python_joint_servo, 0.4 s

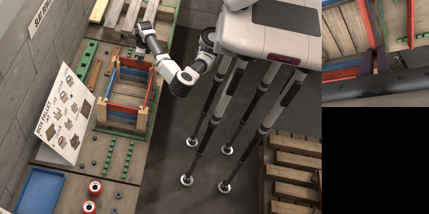R joints -77 106 78 134 73 86 -59, 577 38 239, 4 0 -100, 0 -100 0, 9. Torso joints 683. Base. Camera 413 1268 1583, 0 -59 -81, -98 -17 12
arm.servo_j([-1.338, 1.846, 1.366, 2.343, 1.268, 1.505, -1.029])
arm.gripper.move(0.009)
torso.move(0.683)
base.move(0.000, 0.000, 0.000)

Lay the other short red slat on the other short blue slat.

arm.servo_j([-1.331, 1.818, 1.446, 2.366, 1.346, 1.463, -1.045])
arm.gripper.move(0.000)
